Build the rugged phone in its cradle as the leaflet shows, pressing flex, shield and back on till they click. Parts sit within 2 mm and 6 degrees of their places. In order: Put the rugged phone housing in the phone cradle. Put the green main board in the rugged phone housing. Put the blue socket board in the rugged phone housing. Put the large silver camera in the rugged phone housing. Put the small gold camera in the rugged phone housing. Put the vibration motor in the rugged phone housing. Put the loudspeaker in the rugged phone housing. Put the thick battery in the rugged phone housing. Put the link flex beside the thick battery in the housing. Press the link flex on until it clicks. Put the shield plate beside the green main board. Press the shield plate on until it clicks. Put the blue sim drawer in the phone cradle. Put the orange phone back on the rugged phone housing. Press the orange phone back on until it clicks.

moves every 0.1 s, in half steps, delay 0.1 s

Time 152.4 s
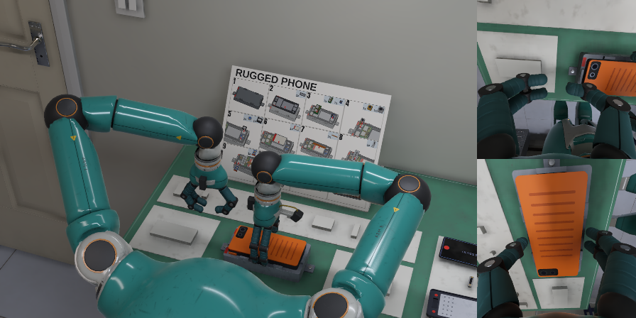C540 R507821556500600500466500406091t500445645i512553647m488553647e578762530 L474810573499600501594502467025t500522629i512480630m488480631e402735567

R503476507
R507482519
R511492534
R516496544
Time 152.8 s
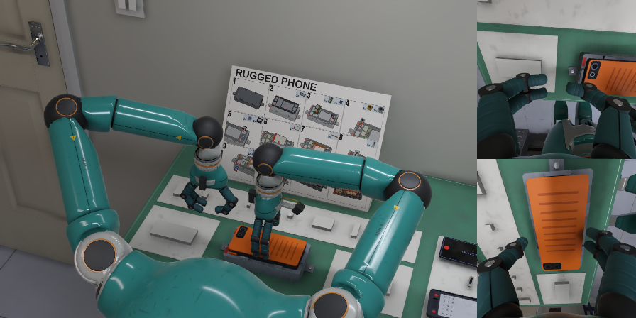C540 R508817558500600500466500406091t500445645i512553647m488553647e578759529 L474809573499600501594502467025t500522629i512480630m488480631e402735567

R518500545
R515500543
R511500531
R505500515500500500500
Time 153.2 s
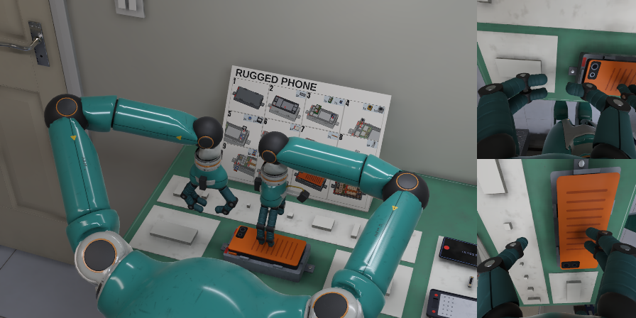C540 R511817568500600500466500406091t500445645i512553647m488553647e577760530 L474810573499600501594502467025t500522629i512480630m488480631e402735567

hold
R500500500
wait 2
R500508500
R500516500
R500516500
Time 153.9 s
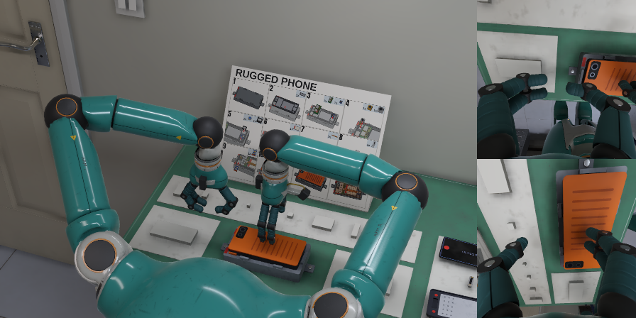C540 R511818569500600500466500406091t500445645i512553647m488553647e576761531 L474809573499600501594502467025t500522629i512480630m488480631e402735567

R500512500
R498514499
R498518499
R500520500
